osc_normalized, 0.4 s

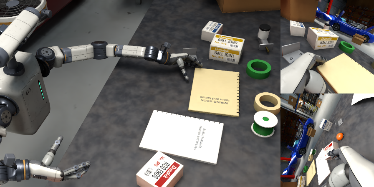R 435 -303 213, 36 93 3, 85 -32 -42, 96, tips 15 -12 123, 21 106 124, 4 106 125, -13 107 122, -28 104 102. L 690 420 29, 78 -29 -56, -37 -93 -4, 96, tips 15 12 123, 21 -105 124, 4 -107 125, -13 -108 122, -28 -104 103. Camera 859 -894 1066, -24 71 -67, 96 29 -3

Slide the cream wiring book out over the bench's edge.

[0.000, 0.000, 0.000, 0.000, 0.000, 0.000, -1.00, 0.000, 0.000, 0.000, 0.000, 0.000, 0.000, 0.000, 0.000, 0.000, 0.000, 0.000, 0.000, 0.000, 0.000, 0.000, -0.027, -0.020, 0.000, 0.000, 0.000, 0.000, -1.00, 0.000, 0.000, 0.000, 0.000, 0.000, 0.000, 0.000, 0.000, 0.000, 0.000, 0.000, 0.000, 0.000, 0.000, 0.000]
